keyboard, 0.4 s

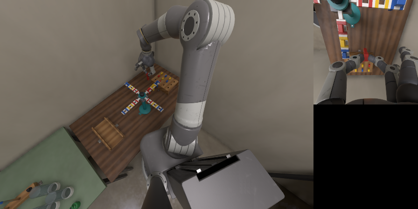R -70 579 622, -4 100 5, -75 -6 65, 7, tips 0 -15 175, 30 101 174, 0 15 177, -30 98 175. Base. Camera 869, 0 86 50, 100 0 0

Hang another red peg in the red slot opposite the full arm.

> a36 r36 s92 x7 index 0 -5 1
